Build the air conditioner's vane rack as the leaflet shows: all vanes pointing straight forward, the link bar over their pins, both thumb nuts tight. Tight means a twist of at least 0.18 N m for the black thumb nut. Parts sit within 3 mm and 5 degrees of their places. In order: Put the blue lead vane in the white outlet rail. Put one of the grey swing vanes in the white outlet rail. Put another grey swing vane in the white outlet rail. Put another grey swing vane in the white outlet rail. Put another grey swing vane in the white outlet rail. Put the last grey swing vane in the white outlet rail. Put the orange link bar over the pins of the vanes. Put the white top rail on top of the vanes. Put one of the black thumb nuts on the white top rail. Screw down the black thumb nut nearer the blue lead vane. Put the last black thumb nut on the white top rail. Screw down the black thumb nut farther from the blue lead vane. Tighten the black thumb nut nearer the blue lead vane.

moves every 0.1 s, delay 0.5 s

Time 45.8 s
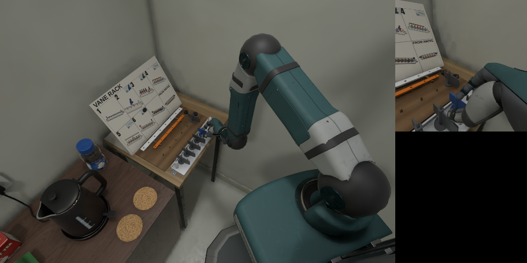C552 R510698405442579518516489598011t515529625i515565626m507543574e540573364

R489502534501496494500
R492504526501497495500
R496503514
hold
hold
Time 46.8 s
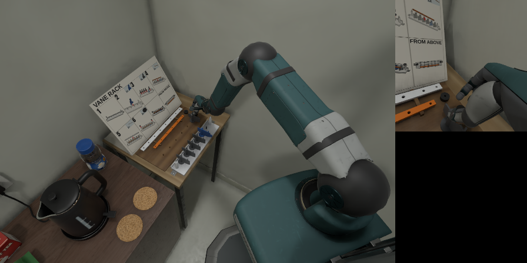C552 R497699439458590512500486599011t515529625i515565626m507543574e541580366

R501513500t500506500i501493500
R501508500t500505500i501493500
Rt500501499i500497499
Rt500504498i501494497
Rt500507498i501492497m500500497
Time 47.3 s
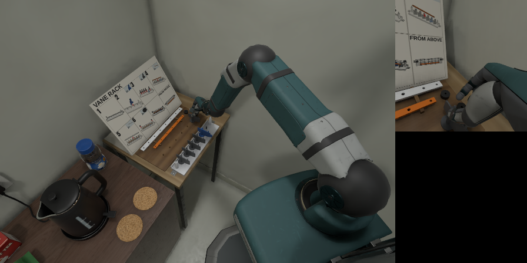C552 R497702439458590512500486599009t515530625i515564626m507543574e540582367

R500500500i501493498
R500494500m500500497
R501487499m500500497
R506481495t501507498m500500497
R513481489500501500500
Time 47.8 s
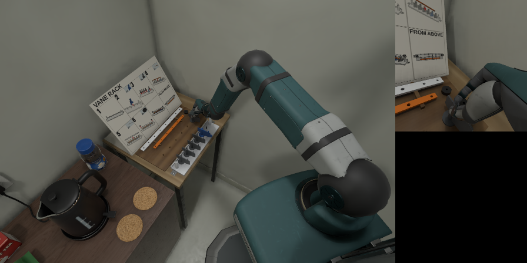C552 R497706439458590512500486599001t515534624i516557626m506543574e540586367

R520488483500502500500m500500497
R524496479500502500500
R526500477500503500500
R526501477500503500500t501506498m500501498
R522500481500502500500
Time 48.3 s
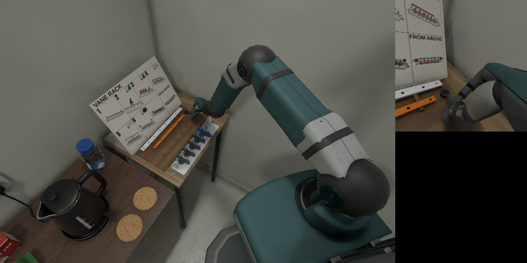C552 R498701438458590513500486599001t515535625i516557626m507543569e541581367

R515500486499502500500
R508500493
hold
hold
hold
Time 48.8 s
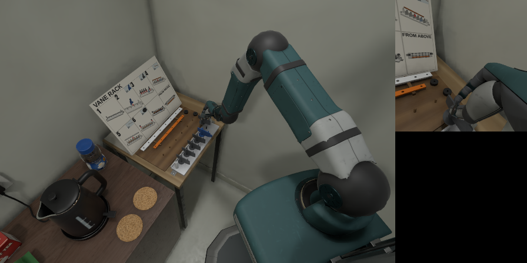C552 R511698427459590515505486599001t515535624i516557626m507544566e545572366

R499504500497500499500
R499508501494501499500
R500510501496501499500i501495498
R500511501
R500511500t501505499i501496499m500500501
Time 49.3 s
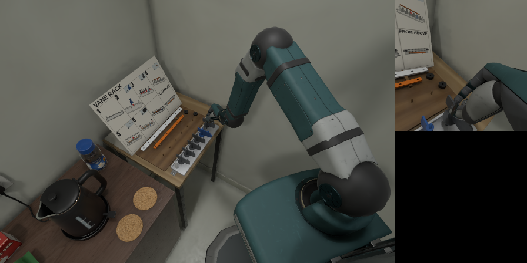C552 R515698423459590515507486599001t515534624i516557626m507545565e547571366

R500509500500500500500t500503499i500497499
R500505500t500501500i500499500
Rt500499500i500501500m500500499
Rt500497500i500503500
Rt500495500i499505500
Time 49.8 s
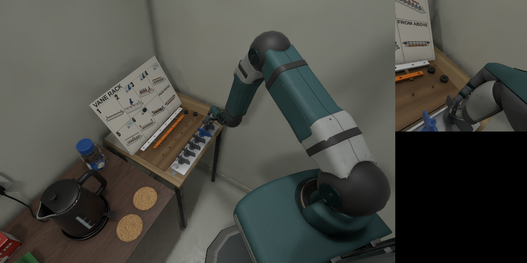C552 R515703423460591510507492599001t515535624i516557626m507545565e546573367

Rt500494500i499507500m500499503
Rt500497500i499505500m500499505
Rm500500504
Rm499501504
Rm499501503
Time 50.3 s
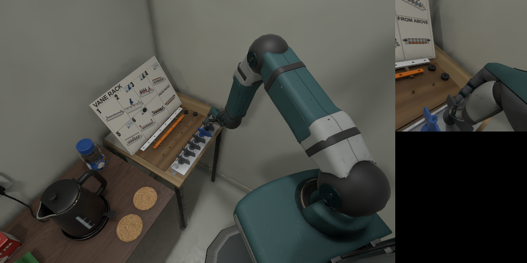C552 R515705423460591510507492599005t515532624i516559626m507545565e546575367

Rm500500502
Rm500500502
R502500499
R508500495500501500500m500500502
R514500491500502500500
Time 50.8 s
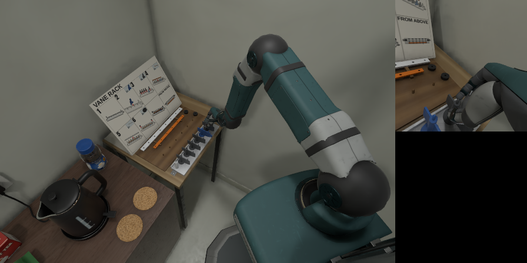C552 R515705423460591510507492599012t515528624i515565626m506544570e546575367

R516502490500502500500m500499501
R515503491500502500500
R511503497500502500500
R507501502
R503500503500501500500
hold
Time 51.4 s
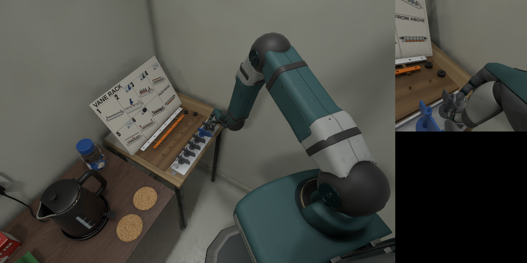C552 R519705420460591511509492599011t515528624i515565626m506544574e547575368

hold
hold
R500494498
R498487496500499500500
R490480497500495497500
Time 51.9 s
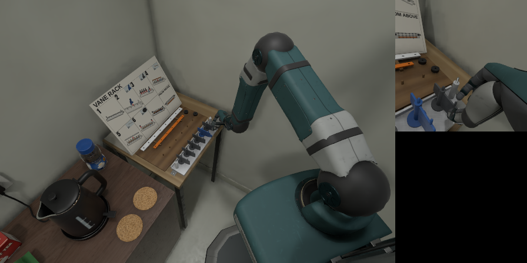C552 R523706420461591512512492599011t515528624i515565626m506543574e550575369

R479477499501489493500
R465484501502482488500
R453494501503476484500
R448498500504473483500
R447499499505473484500
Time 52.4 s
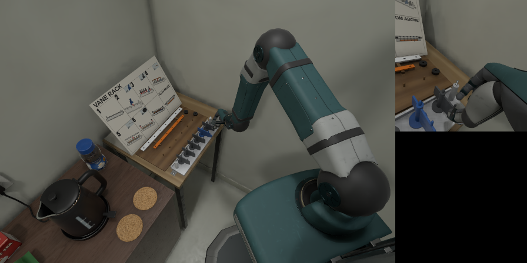C552 R523702419461591512510492599011t515528624i515565626m506543574e550572368

R447499499506473484500
R447500498506473484500
R447500498506473485500
R448501498506474486500
R454510498506477487500
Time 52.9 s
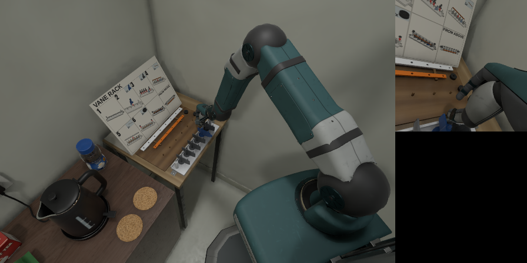C552 R502697419483598506468489594011t515528624i515565626m506543574e541567362

R462521497505481490500
R477528498503488494500
R491527499
R498516499
R500505499501500501500
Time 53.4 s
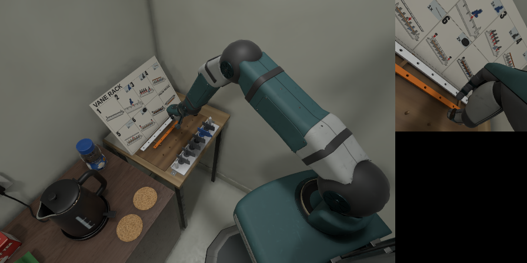C552 R475697419507599514424496565011t515528624i515565626m506543574e528573356

hold
hold
R500506500t500501500i500498500
R500511499t501505499i501494499m500500499
R500513499t500501500i500498500m500501500
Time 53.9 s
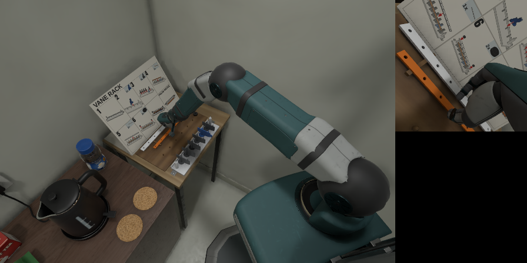C552 R467709419513597519415501553011t515528624i515565626m506543574e522587355

R500511500t500501500m500500501
R500507500m500500501
hold
hold
Rt500505500i501494500
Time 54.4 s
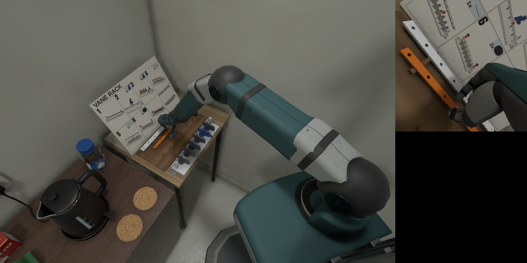C552 R467712419513597520415500553007t515531624i516562625m506543574e522589356

hold
Rt500505500i501493499
Rt500502499i501496498
Rt500506498i501492497m500500498
Rm500500497
Rt501507498m500500497
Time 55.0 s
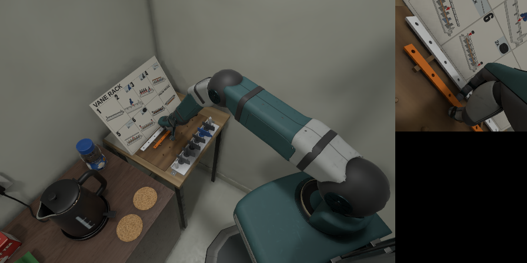C552 R467714419512597520415500553004t515533624i516560626m506543574e521592356

Rm500500497
Rm500500497
hold
Rm500500497
R501498500
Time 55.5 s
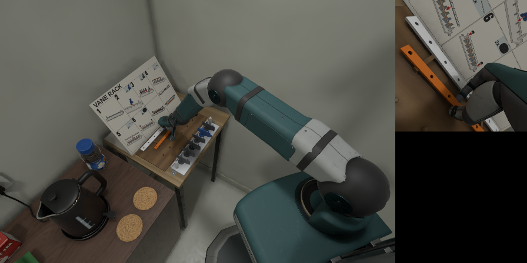C552 R467714419512597520415500553003t515533624i516558625m506544572e521592356

R501488500m500500497
R501477500
R502467498
R506462495i501494498m500501498
R518469489500500499500
R530481482501500499500
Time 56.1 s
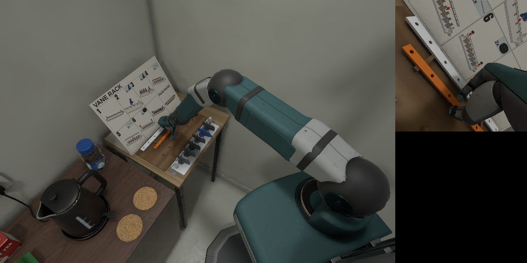C552 R467714419512597520415500553003t515533624i516558625m507544568e521592356

R536491478502500499500
R538498476502499498500
R539501476502499498500
R539501476502500498500
R539501476
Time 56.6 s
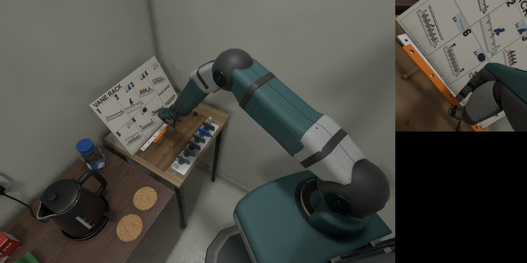C552 R470698416513597521415500553003t515533624i516558625m507545565e524575354

R538501477501501498500
R534503480501500498500
R528505484501500498500
R517504491501500499500
hold
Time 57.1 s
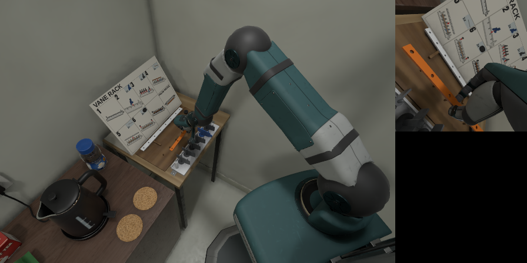C552 R491696403514596525415499552003t515533624i516558625m507545564e529563352

hold
hold
R500504501498501500500
R500507501497502500500
R500508501
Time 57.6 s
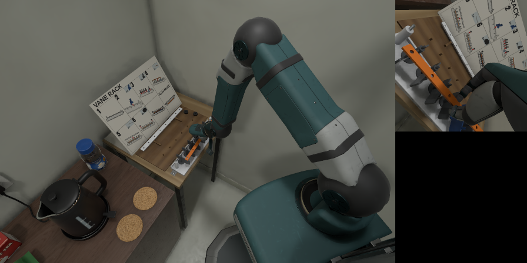C552 R506697393517595528415500553003t516533624i516558625m507545564e533559353

R500507500
R500506500
R500506500
R500504500
hold
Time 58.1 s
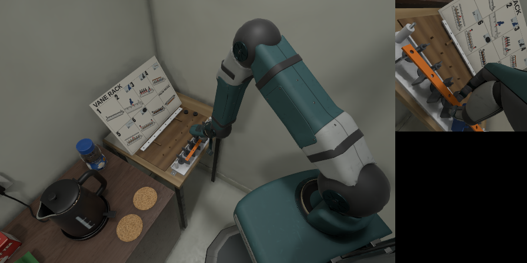C552 R506699393517595525416501554003t516533624i516558625m507545564e533561354

hold
R500504500
R500507500
R500505500
hold
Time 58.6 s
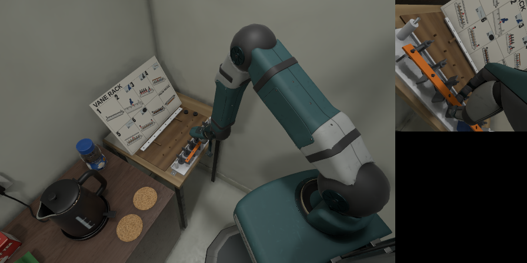C552 R506702393518595525416501554003t516533624i516558625m507545564e532564355

hold
Rt500503499i500497499
Rt500499500i500499500
Rt500498500i500502500
R500500500t500496500i499504500
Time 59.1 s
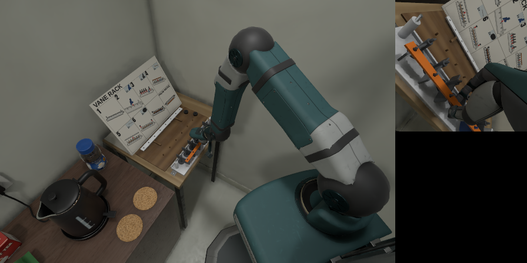C552 R506704393518595525416501554003t515533624i516558625m507545564e532565356

Ri499504500
Rt500498500i499504500m500500502
Ri500503500m500499505
Rm500500504
Rm500499506
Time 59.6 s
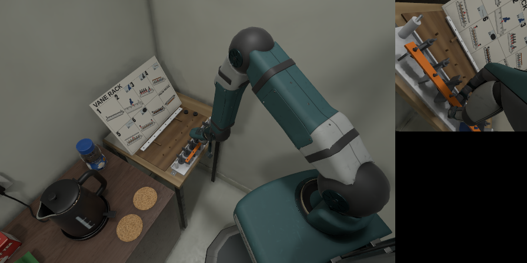C552 R506704393517595525416501554006t515531624i516559626m507545564e532565356

Rm500499505
R499495501
R498486501m499500502
R491483506500500501500t500496500i500504500
R478488514499500501500
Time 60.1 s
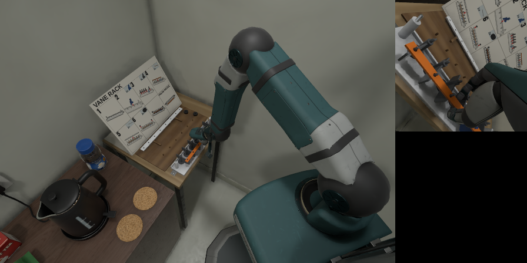C552 R506704393517595525416501554011t515529624i515564625m507544568e532566356

R469495520498499501500m500500501
R464498523
R463499523499499502500
R462499523499500502500
R462500523498500502500
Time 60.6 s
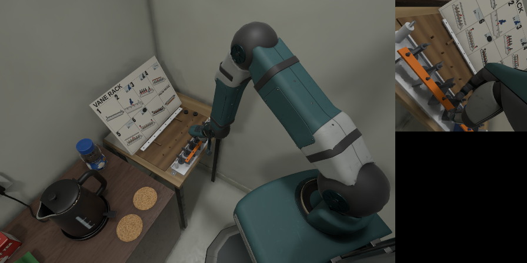C552 R504699395517595525416501554012t515528624i515566625m506543574e532562354

R462500523
R462500523499500502500
R462499522499500502500
R464504521499500501500
R466512520499500501500
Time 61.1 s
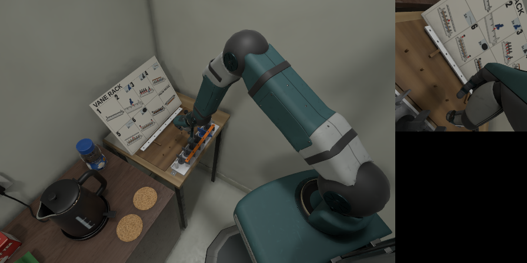C552 R486698407515596522415501553016t515525624i516568626m506543574e528567353

R474520516
R486525508500500501500
R495521502
R499510500
hold
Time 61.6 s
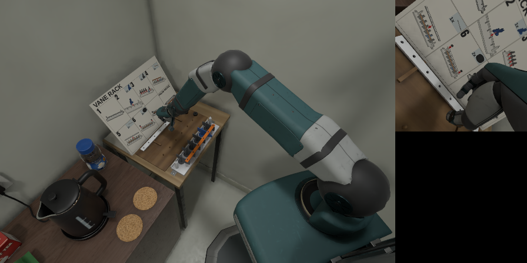C552 R465699419513597519415501553016t515525624i516569626m506543574e522580354

R500500500
hold
R500503500t500504499i500497499
R500508500t500507499i500493499m500500497
R500512500t500502500i500498500m500500499
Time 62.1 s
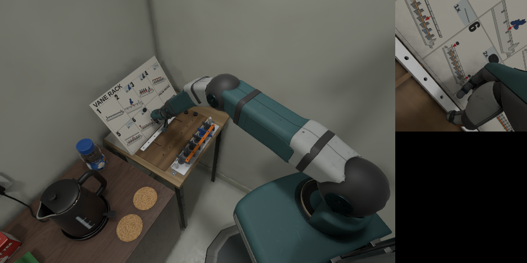C552 R458709424512598518415501553016t515525624i516569626m506543574e520595355

R501513500t500504499i500496499m500500498
R500509501t500497501i499503501m500500502
hold
hold
hold
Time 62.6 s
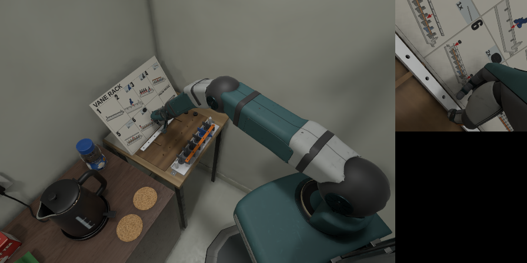C552 R458711424512598518415500553010t515529624i516564625m506543573e520597355

Rt500506500i501493500
hold
Rt500506500i501492500
Rt500503499i500495498
Rt501507498i501492497m500500497
Rt501508497i501492497
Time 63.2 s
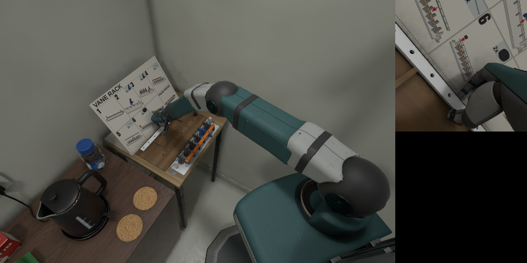C552 R458714424512598518415500553014t515527625i515567626m506543574e520601355

Ri501493498m500500497
Rm500500497
hold
Rm500500497
hold
